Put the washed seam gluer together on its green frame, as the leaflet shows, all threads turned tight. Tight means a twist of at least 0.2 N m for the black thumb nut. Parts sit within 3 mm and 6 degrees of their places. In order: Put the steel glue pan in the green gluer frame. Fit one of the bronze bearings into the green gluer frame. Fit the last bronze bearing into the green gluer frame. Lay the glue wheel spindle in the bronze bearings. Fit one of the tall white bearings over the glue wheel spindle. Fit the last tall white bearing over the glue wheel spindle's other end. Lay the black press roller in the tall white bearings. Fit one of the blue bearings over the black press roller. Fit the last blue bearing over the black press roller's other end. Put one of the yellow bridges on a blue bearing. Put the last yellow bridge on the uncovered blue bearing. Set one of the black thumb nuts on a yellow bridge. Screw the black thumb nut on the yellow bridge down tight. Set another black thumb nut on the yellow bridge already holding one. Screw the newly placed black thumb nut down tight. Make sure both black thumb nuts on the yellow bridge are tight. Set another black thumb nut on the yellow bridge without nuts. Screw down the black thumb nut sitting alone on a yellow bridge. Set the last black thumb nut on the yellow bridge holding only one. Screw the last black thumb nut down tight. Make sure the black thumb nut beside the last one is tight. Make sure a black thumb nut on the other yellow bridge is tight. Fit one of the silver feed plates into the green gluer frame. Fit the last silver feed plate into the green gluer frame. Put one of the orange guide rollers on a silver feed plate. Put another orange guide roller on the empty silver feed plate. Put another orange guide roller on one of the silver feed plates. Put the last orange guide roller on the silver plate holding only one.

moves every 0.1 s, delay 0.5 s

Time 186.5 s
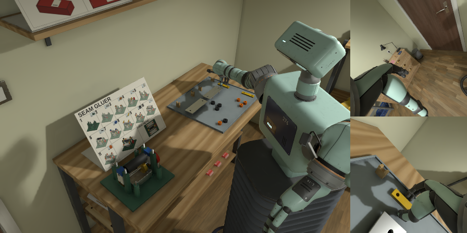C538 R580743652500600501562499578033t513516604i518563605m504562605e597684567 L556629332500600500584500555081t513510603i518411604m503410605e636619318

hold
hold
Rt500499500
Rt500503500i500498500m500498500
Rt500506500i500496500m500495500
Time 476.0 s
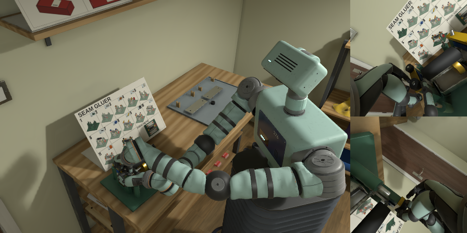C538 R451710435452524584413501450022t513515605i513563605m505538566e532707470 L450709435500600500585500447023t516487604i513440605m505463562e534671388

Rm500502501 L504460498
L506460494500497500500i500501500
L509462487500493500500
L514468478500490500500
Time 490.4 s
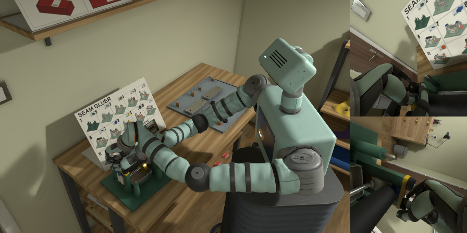C538 R441710446430553547444500417022t513515605i513563605m506537563e528702501 L441709446500600500599500490021t512484605i513438606m505463562e520671395

hold
R502498501 Lt499500500e499495500
Le498486498
Rm500499500 L502498500e497480497
Lt500499499e497478498
Le498478500
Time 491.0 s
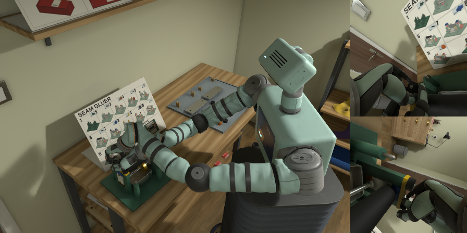C538 R441710446430553547444500417022t513515605i513563605m505537562e528702501 L440709446500600500600500490021t512484605i513437606m505463562e520671395

Le499477502
Rm501500501 Le500477505
Lt499500500e501479507
Rt500505500i500496500 L502497499t500497501i500505500e501484508
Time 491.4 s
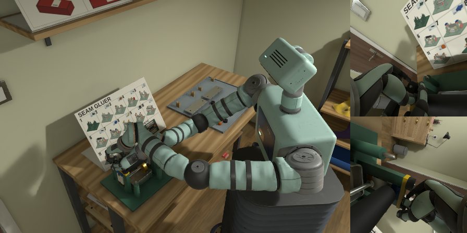C538 R441710446430553547444500417021t513515605i513563605m505537562e528702501 L441709447500600499600500490022t512484604i513437606m505463562e519663393

Rt500506500 Lt500496501e501493505
R501499500i500496500m499500500 Li500506500
Rt500505500i500496500 L501498499t499495500i499506500
Rt500505500i500496500 Lt499495500i499506500
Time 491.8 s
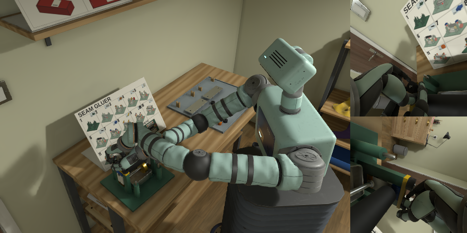C538 R441710446430553547444500417021t513515605i513562605m506537562e528702501 L440709447500600500600500490021t513484604i513437606m505463562e518653394

Rt500500499i500495500 Lt499495500i500500499
Rt501511497i501490497m500499498 Lt499496499i501506499
Rt502526490i503476490m500500497 Lt501481494i504521493m500500498
Rt504537482i506466481 Lt503468486i506533484m500500497
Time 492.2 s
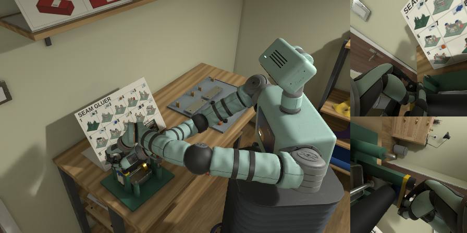C538 R441710446430553547444500417014t513521605i513558605m505537563e528702501 L440709447500600500599500490016t513481605i513442606m505463562e519650395

Rt505537481i507466481m500500497 Lt503463481i507538478
R503497499500502500500i507466481m500500497 L503498499500502500500t503463481m500500497
R503498498500507500500e496493493 L503498498500507500500
R502498497500511500500m500500497 L502498497500511500500m500500497
R502498497500512500500 L502498498500513500500
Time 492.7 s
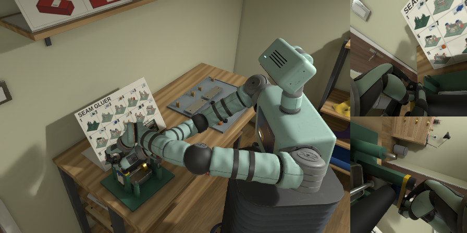C538 R441710446430553547444500417010t513524604i512555605m505538561e528702501 L440709447500600500600500490011t514478605i514446606m505463561e519650395

R502498497500513500500e498493479 L502498498500513500500
R502497496500513500500m500500498 L502498498500513500500m500500498
R502498496501513500500 L503498499500513500500
R502497497501514500500 L503498499500513500500
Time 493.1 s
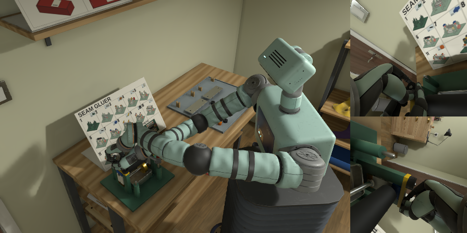C538 R441710447432553551440500420009t512525604i513555605m505538559e527701500 L440709447500600500599500485010t514477604i513446605m505463558e518650394

R502497497500514500500m500500498 L503498499501513500500t498465482m500500498
R503497495500514500500 L503498500501513500500
R503497494500513500500e497479475 L503498500500513500500
R503497494500513499500e495474477 L503498499500513500500
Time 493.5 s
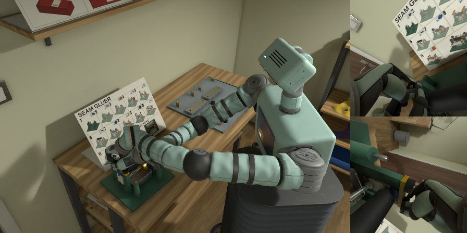C538 R440710447444554563425500434009t511525604i513555605m505538556e527698490 L440709447500600499593500464009t518476604i513446605m505463555e518653390

R503497494500511499500t508535481i506468482m500500498e496476478 L503498499500511500500
R504497494501506500500e499485485 L504498499500507501500
Lt495465482m500499499
hold
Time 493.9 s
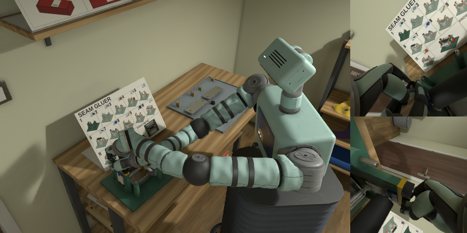C538 R440710447458553573413500451008t510525604i513554604m505538554e527693481 L440709446500600500584500446009t519476604i513446605m505463553e518656389

Rt509536481 L504498500500500500500
Lt494466482i508537477
hold
R502498499500500500500 L503498498
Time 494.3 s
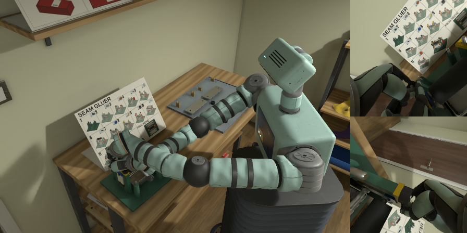C538 R440710447467553578408500461008t510525604i513553604m505539553e526688477 L440709446500600500577500436009t520476604i513446605m505463553e518658389

Lt493465482
hold
R503498498
R502498500500500500500 L503498499500500500500t492466482
Rt510536481
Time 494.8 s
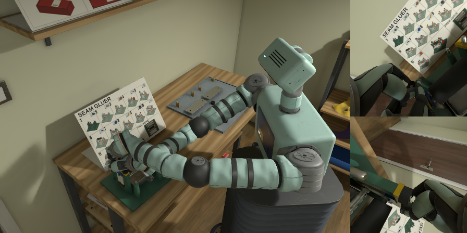C538 R440710447466553578408499461008t511525604i514553604m505539553e525688477 L440709446500600500577500436009t520476604i513446605m505462552e518658389

R502498499
Lt491466482i508538476
Rt508530487i504474488 Lt494471487i506532483
Rt503512497i501489497 Lt496489497i503513496
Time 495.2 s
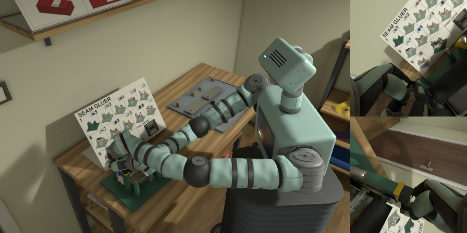C538 R440710447466553578408499460008t511525604i514553604m505539553e525689478 L440709446500600500577500436009t520476604i513446605m505462552e518658389

Rt500499500i500501500 Lt500501500i500499500
Ri500501500 Lt500501500i500499500
Rt500499500i500501500 Lt499502500i500499500
Ri500501500 Lt499503500i500499500
Rt500496500i500504500m500500501 Lt498506500i500496500m500500501
Rt501493499i500509500m500499505 Lt495509500i501493499m500501505
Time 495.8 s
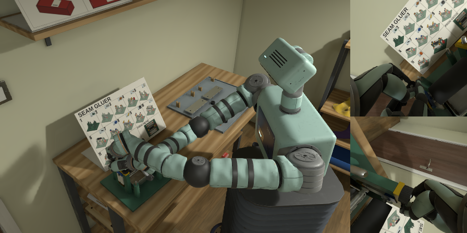C538 R440710447466553578408499460010t511524604i513553605m505539553e525688478 L440709446500600500577500436010t520476604i513445605m505462552e518658390

Ri500507501 Lt493509500i501495499m500502506
Rt501496500i499503500m500500505 Lt494505501i500498500m500501506
Rt501500501m500500505 L502498500500499500500t497500500m500500505
R503497499500494499500i500499500m500499504e497502511 L502498500500493500500t499498500
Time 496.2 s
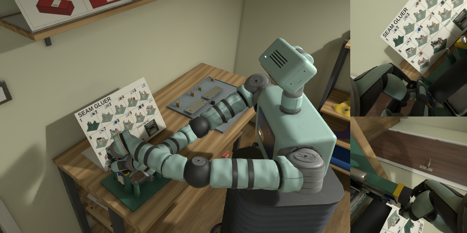C538 R440710447466553578408499461014t511521604i513556605m505539552e525688477 L440709446500600500577500436013t520478604i512442606m505462552e518658390

R506497497500486499500m500499504 L503498501500485500500t499498500m500500503
R506498499500482500500e496512532 L503498501500481500500t499498500
R505498502500481500500 L502498501500481500500
R504499503500481500500 L502498500499481500500
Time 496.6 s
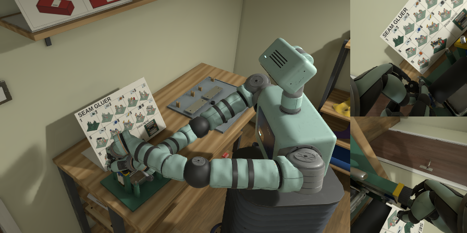C538 R440710447466553578408499461023t512514604i513563605m505538558e525688477 L440709446500600500577500436024t514486604i513437605m505464559e518658390

R503499502500481500500m500499501 L502498500500481500500
R502499502499481500500 L501498500500481501500t498498500
R502498502499481500500 L501498500500482500500
R502498502500488500500m501499500 L502497499500488500500
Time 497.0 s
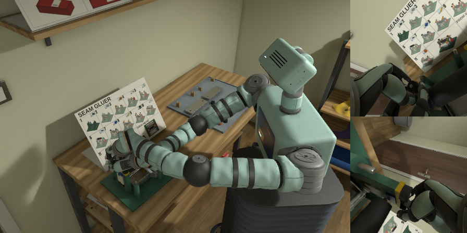C538 R441710446451553569418500442022t513516605i513563605m505537563e524693490 L440709446500600500589500455022t513485604i513437605m505464562e518654389

Rm501499499
hold
Rt500503500i500498500 Lt498497500i500503500
Rt500505500i500496500m500500499 Lt499495500i500506500
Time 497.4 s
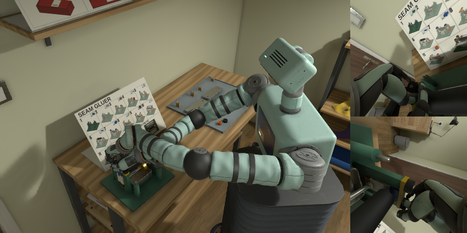C538 R441710446433553552438500421021t513516605i513563605m505537564e523695504 L440709446500600500599500483021t513484604i513437605m505464562e518651394

Rt500505500i500496500
Rt500505500i500496500 Lt499495500i500506500
Rt500505500i500495500 Lt499495500i500506500
Rt500505500 Lt499495500i500501500
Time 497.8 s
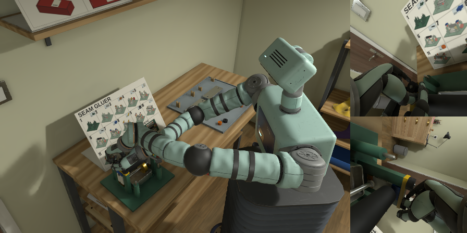C538 R441710446430553547444500417021t513516605i513563605m506537563e523695506 L440709446500600500600500490021t513484605i513437605m505464562e519651394

Rt500506499i500495499 Lt499494499
Rt502520493i503481493m500499498 Lt499494498i501509498
Rt504533484i505469484m500500497 Lt501479493i504524491m500500498
Rt505537481i506465481 Lt503467485i507535482m500500497
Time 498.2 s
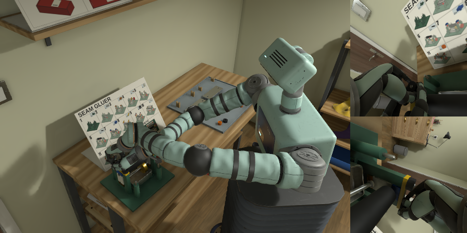C538 R441710446430553547444500417014t513521605i513558605m506537563e523695506 L440709446500600500600500490015t514480605i513443606m505464562e519651394

Rt505537481i506465481m500500497 L502498500500501500500t504462481i508538478
R503498499499504501500 L503498500500505500500m500500497
R502498498500510501500m500500497 L503498500500510500500t502463481i508536479
R502497497500512500500 L503498500500513500500m500500497
R502497497500513500500 L503498500501514500500
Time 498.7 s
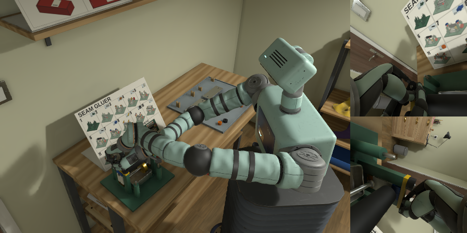C538 R441710446430553548444500417010t513524604i514555605m505538561e523695506 L440709446500600500600500490011t515478604i513445605m505464561e519651394

R502497497500513500500m500500498 L502498500501514500500
R502497497500513500500 L503498500500513500500t500466483i508535480m500500497
R502497498500514500500 L503498500500512500500t499472488i506529486
R502497498500514500500t508537480m500500498 L503498500500513500500t499469486i507533483
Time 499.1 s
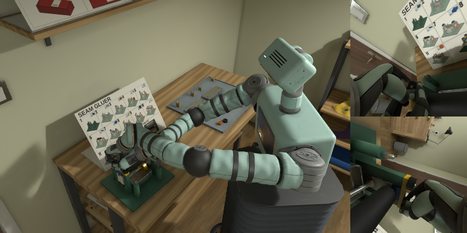C538 R441710446435553554436500423009t512525604i513555605m506538558e524695501 L440709446500600499598500480010t517477604i513446605m505464558e518652392

R502497498500514500500 L503498500500513500500t499466483i507536480m500499498
R501497498501514500500 L503499500500513500500t499464482i508537478
R501498498501514500500 L503499501500513500500m500499499
R502497498500513500500m500500498e499478474 L503498501500513500500
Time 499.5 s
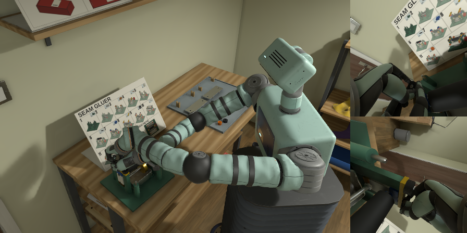C538 R440710446446554565423500436009t510524604i513554605m506538557e524694491 L440709446500600500592500461009t517476604i513446605m505464555e518654389

R503497497500508500500 L503498501500509500500t497465482
R503497497500504500500 L504499501
hold
Lt495465482
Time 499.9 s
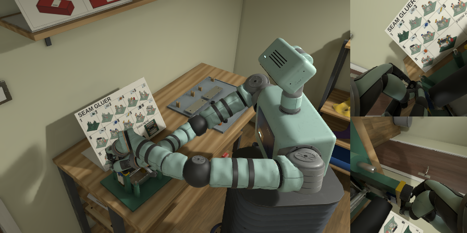C538 R440710447460553575412500453009t511524604i513554604m506539555e525689481 L440709446500600500583500444009t519476604i513446605m505463553e518658389

R502498500500500500500 L503498499500500500500
hold
Lt494465482
hold
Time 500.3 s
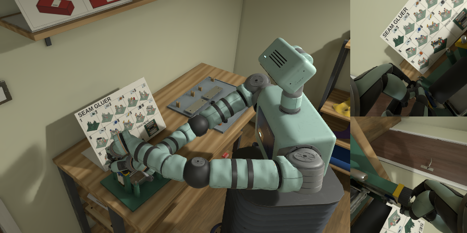C538 R440710447468553578408500462009t510525604i513554604m506539554e525686477 L440709446500600500577500436009t520476604i513446605m505462553e518659389

R502498500500500500500
Rt509536480i506468482m500499499
Lt493465482i508537477
hold
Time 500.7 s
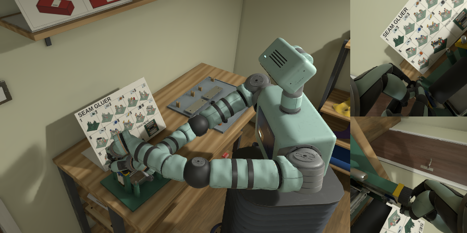C538 R440710447467553578408500461009t511525604i513553604m506539554e524686478 L440709446500600500577500436009t520476604i513446605m506462553e518659390

hold
Rt504520493i502482494 Lt497481494i504521492
Rt499500500i500500501m500501500 Lt501500500i500501500
Rt500499500i500501500m500501500 Lt500501500i500499500
Rt501499500i501501500m500500501 Lt499501500i499499500
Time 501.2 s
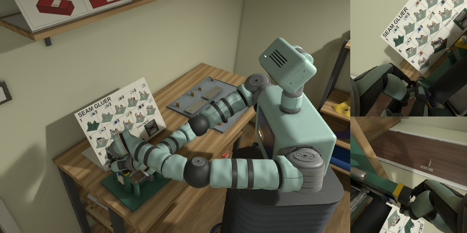C538 R440710447467553578408500461009t511525604i514553604m506539553e524686478 L440709446500600500577500436009t520476604i513446605m506462553e518659390

Rt501500499i501501499m500499500 Lt498502500i500499500
Rt500499500i500502500 Lt498503500i500499500
Rt501492500i500508500m500499503 Lt496510500i501493499m500501504
Rt501491500i499509500m500499505 Lt494510500i501492499m500500505
Rt501495500i499505500m500500505 L502498500t493507500i500495500m500500505
Rt501499500i499500500m500500504 Lt496501500i500499500m500500505
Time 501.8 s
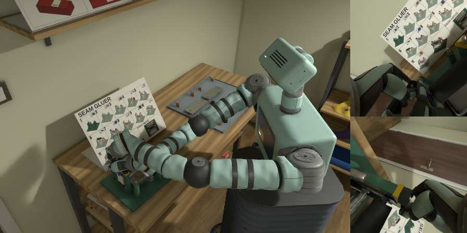C538 R440710447467553578408500461014t511521604i513556605m506539554e524686478 L440709446500600500577500436012t521477604i512443606m505462553e518659390

R502496500t500501500i500498500m500499504 L502496501i500501500m500500504
R503492498500501500500m499499504 L503493501t498498500m500500503
R504488497500499500500t500501500m499499504e497494501 L504489500500498500500t498498500m500500502
R504487498500495500500e495498512 L504487499500495500500t498498500
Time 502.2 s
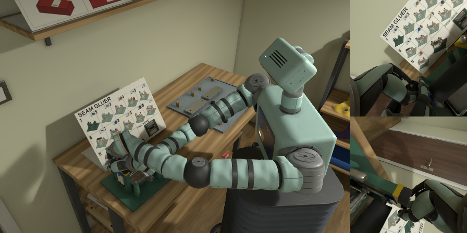C538 R440710447467553578408500461024t512514604i513564605m506538557e524686477 L440709446500600500577500436024t516486604i513436605m505463557e518659390

R505488499500490500500e495504520 L504488499500491500500e500487497
R507490499499487500500 L505489497500487500500
R509492498501485502500m500499500 L508491496500485500500
R511494496504485503500 L509494493500484500500
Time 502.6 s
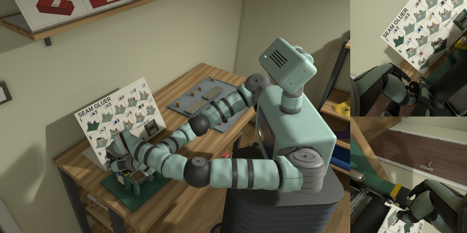C538 R440708446468553578408500462023t513515604i513563605m505537562e524685477 L440707446500600500577500436024t513486604i513436605m505463561e518657389

R512497494505485504500 L510496491500484500500t498499500
R512499493505485505500m501499499 L511497491500485500500
R513500493505484506500 L511498491500485500500t498498500
R513500493505484506500 L511498491500485499500
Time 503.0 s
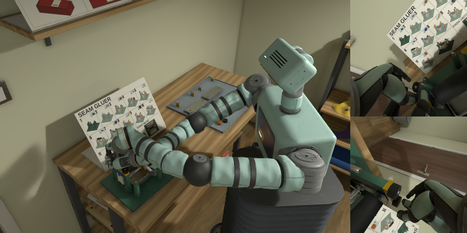C538 R442705445458554573414500450022t513515604i513563605m505537564e522687485 L441704445500600500585500447022t513485604i513436605m505463562e518652386

R512500494505485506500m500499499 L511498492500485499500
R510501496504485506500 L509499492500485500500
R508502497503485506500 L508501494500485500500
R507503498503485506500m500499499 L506501496500485499500e501493510
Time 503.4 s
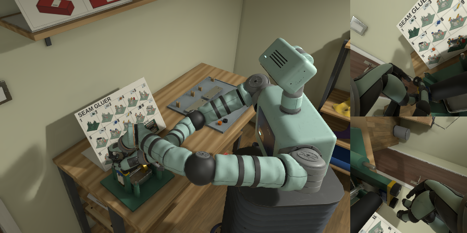C538 R446703442438546564428500431022t513515604i513563605m505537564e523692494 L445702442499600500595501469023t513485605i513436605m505463562e519645382

R505503500503486506500 L504501497500487499500e500495512
R503503501502488505500 L503501498499489500500e500499510
R502502501501492503500 L503501499499492500500
Lt499500500
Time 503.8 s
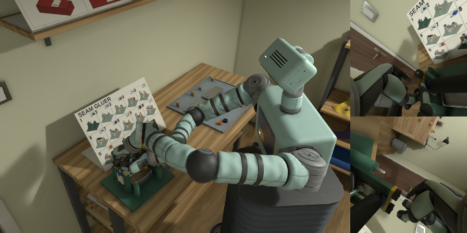C538 R450704438421535550446500416022t513515604i513563605m505536563e523693504 L449703438499600500600501492022t513484605i513436605m505463562e520641380

R501498500500499501500m500501500
hold
hold
Rm500500501 Lt500501499
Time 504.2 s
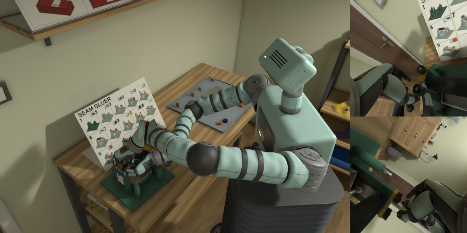C538 R452706437409525532466500406021t513515604i513563605m505536562e522692514 L451704437500600500599500514021t512484605i513436605m505463562e520638385

hold
hold
Lt500501500
hold
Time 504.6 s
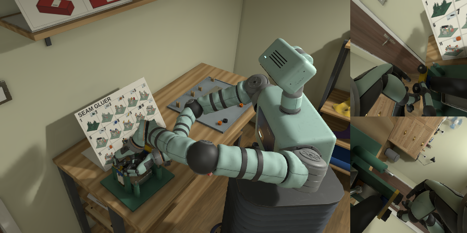C538 R452706437408524531468500405022t513515604i513563605m505537562e522692515 L451704437500600499599500516021t512484604i513436605m505463562e520638385

hold
R500502500 L501502500t499501501
R500506499 L501506501t499502501
R500507499 L501507500
R501505500 L502505500t500501500
R501504500 L502504500t501499500
R501503500 L502503499
R501501500 L501502499t500499500
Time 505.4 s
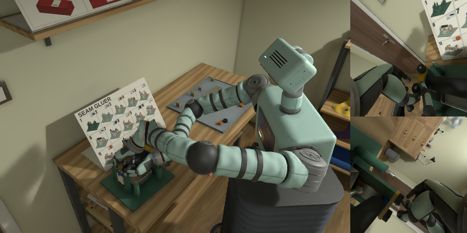C538 R452707437408524531468500405022t513515604i513563605m505537562e523693515 L451706437500600499599500516023t512485605i513436605m505463562e520639385

R501500500 L501501500
R501500500
hold
hold
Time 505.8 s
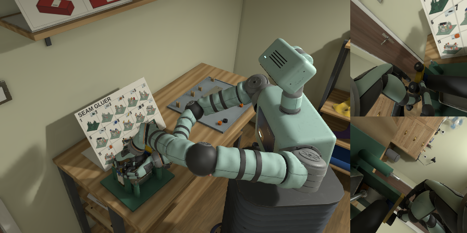C538 R451710437408524531468500405022t513515604i513563605m505537563e523694514 L451709437500600499599500516023t513485605i513436605m505463562e519640385

hold
Rt500503500i500498500 Li500501500
Rt501507499i501494499m500500498
Rt500504500i500496500m500500499 Lt500494500i500505500
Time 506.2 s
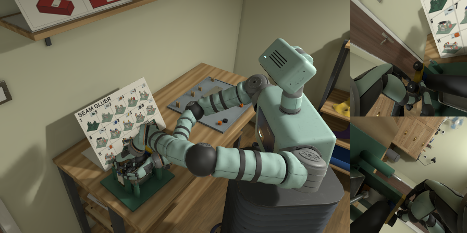C538 R451711437408524531468500405022t513515604i513563605m505537563e523694514 L451709437500600499599500516022t513485605i513436605m505463562e519641385

Rt500503501i500497501m500500501
Rt499502501i499498501m500500501 Lt500494500i500505500
Rt500503500i500496500 Lt500495500i500505500
Rt500505500i500494500 Lt500495500i500505500
Rt500503500i500499500 Lt500499500i500501500
Rt501514496i502485495m500500499 Lt501485495i502514495m500500499
Rt503528488i505472487m500500497 Lt503471488i505528488m500500497
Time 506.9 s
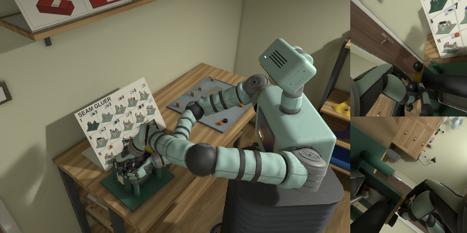C538 R451711437408524531468500405015t513520605i513558605m505537562e523694514 L451709437500600499599500516016t513480605i513441605m506463562e519641385

Rt505537480i507464479 Lt505463480i507535480
R503498499i507465480m500500497 Lt504464481i507534482m500500497
R503498498500503500500i508464479m500500497 L501498500500503500500t504463481i507535481m500500497
R503498497500509500500 L501498500500509500500
R503498496500512500500t504535482m500500497 L501498499501513500500t504463480m500500497
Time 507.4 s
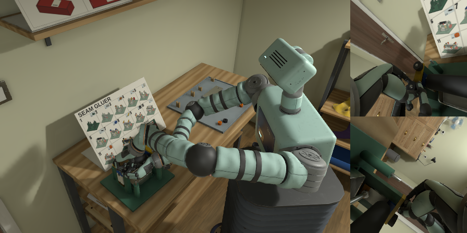C538 R451711437408524531468500405010t513524604i513555605m505537561e523694514 L451709437500600499599500516010t513476605i512445605m506463561e519641385

R503498496500513500500 L502498499501514501500
R503498497500514500500 L502498500500514501500
R503498497500514500500t505536481i507466481m500500498 L501498501500514500500t500463481m500500498
R503498497500514500500 L501498501500514500500
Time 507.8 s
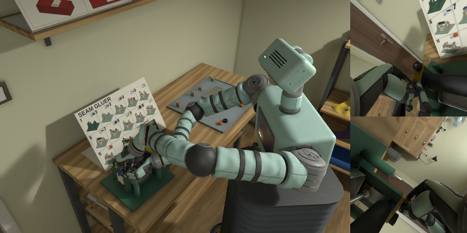C538 R451711437409524535464500407008t513525604i513555605m505537559e524694513 L451709437500600499599500512009t514476604i513445605m506463558e519641385

R503498496500514500500 L502498501500514500500
R503498495500514500500i507465480m500500498 L502498500500514500500
R504498494500514500500 L502498499501514500500t498464480m500499499
R504498493500514500500 L502498498501514500500
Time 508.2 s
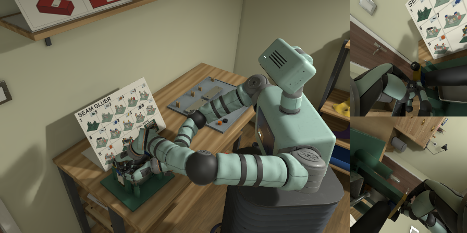C538 R451711437420524554444500417008t512524604i513554605m505537556e526699501 L451709437500600500599500490009t518476604i513445605m506463555e519643378

R504498492500514500500e504489467 L502498498500514500500
R504498492500514500500e502483467 L502498498500514500500t496464481i507535480
R504498492500515500500e502479466 L502498499500514500500
R504498492500511500500e502482471 L501498497500510500500
